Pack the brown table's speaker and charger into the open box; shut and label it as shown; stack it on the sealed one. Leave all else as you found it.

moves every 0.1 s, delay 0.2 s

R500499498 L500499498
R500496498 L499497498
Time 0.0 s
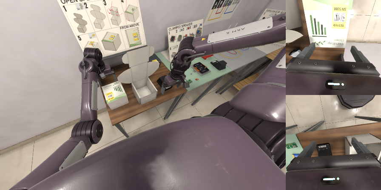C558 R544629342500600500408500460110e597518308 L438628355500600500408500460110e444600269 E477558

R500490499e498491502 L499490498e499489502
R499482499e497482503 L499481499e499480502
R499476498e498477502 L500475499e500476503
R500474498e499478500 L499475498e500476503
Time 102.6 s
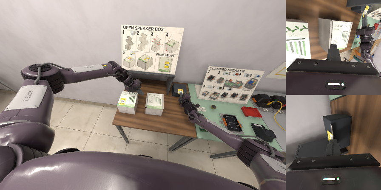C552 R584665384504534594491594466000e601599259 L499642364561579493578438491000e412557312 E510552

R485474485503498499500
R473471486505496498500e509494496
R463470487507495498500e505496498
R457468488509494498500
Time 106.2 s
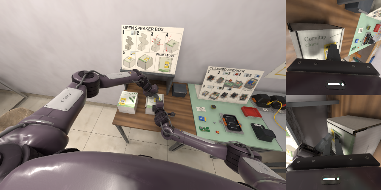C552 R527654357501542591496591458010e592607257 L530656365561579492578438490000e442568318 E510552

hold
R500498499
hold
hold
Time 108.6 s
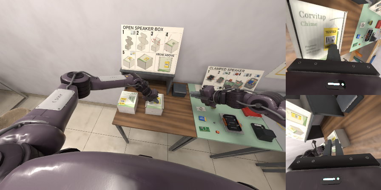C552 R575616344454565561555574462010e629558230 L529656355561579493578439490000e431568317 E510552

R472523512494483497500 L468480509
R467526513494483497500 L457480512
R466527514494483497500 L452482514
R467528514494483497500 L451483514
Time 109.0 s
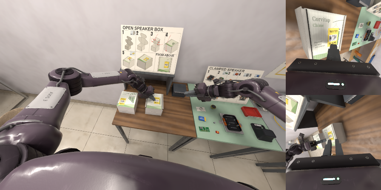C552 R567624349444572541567569472010e626564245 L519649357561579493578439490000e424564316 E510552

R468528513494483497500 L456484513
R468528513494483497500 L473490508
R471525512494485497500
R482515507496491498500 L500499498
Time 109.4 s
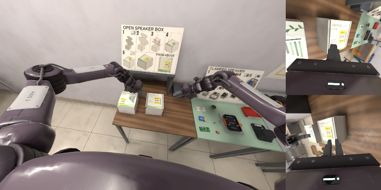C552 R554637355438577518575564484010e615569267 L500642364561579493578438490000e413558313 E510552

R495504501499497499500
hold
hold
hold
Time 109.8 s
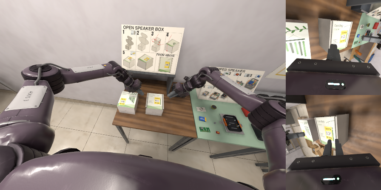C552 R548642358439579507578562490010e603569280 L499642363561579492578438490000e412557311 E510552

hold
L499501501
hold
L500500499
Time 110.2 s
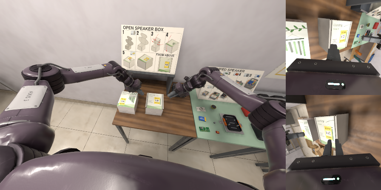C552 R548642358439579507578562490010e603569281 L499642364561579493578438490000e412557312 E510552

hold
hold
hold
R494508499500500500540 L505508499500500500540
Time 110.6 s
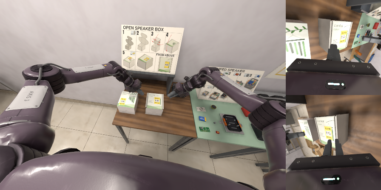C552 R548642358439579507578562490010e603569280 L499642364561579492578438490000e412557312 E510552

R488518500500500500540 L510518498500500500540
R482528501500500500540 L515527497500500500540
R480532503501500500540 L519532497500500500540
R482530501501500499539 L518531497500500500540
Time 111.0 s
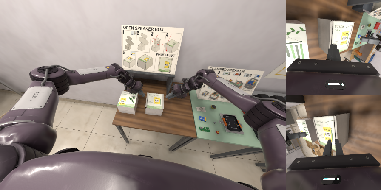C552 R544648359439579507578562490016e601571282 L502648364561579492578438490000e415560313 E510552

R485523500 L515524497501500500540
R488513500 L511513496501499500529
R490505499 L509504497
R491500498 L507500498
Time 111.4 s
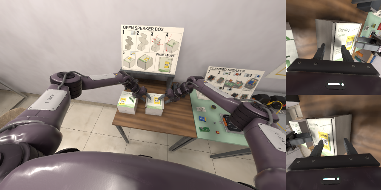C552 R537660360439579508578561491062e593576284 L510660363561579492578438490055e424567314 E510552

R493499499 L507499498
R495499499
R495499499500500501500 L504499498
hold
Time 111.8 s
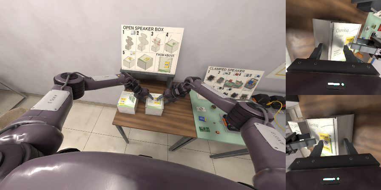C552 R534661360440580508579561490063e591577286 L512661363561579493579439491063e426568315 E510552

hold
R494491499 L503491498
R492482499 L501482498
R490471499 L498471499
R488464498 L497464497e490481501
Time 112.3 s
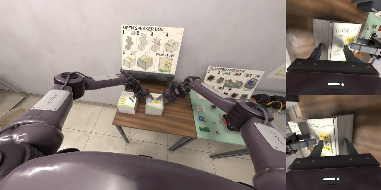C552 R534660360440580508579560490063e591577285 L512660363560580493579440491064e426568315 E510552

R488461498 L496460498
R488461499 L496461498
R488462499 L496463498
R486464500 L495464499
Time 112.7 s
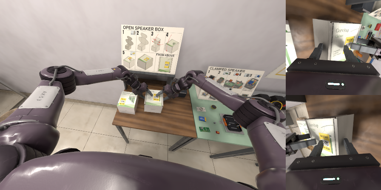C552 R531647360440580508579560490063e595573285 L509647363560580493579440491064e420560315 E510552

R480470500 L489470499500501498500
R472477500 L481477499
R464486500 L472486500
R458493500 L466492500500501498500
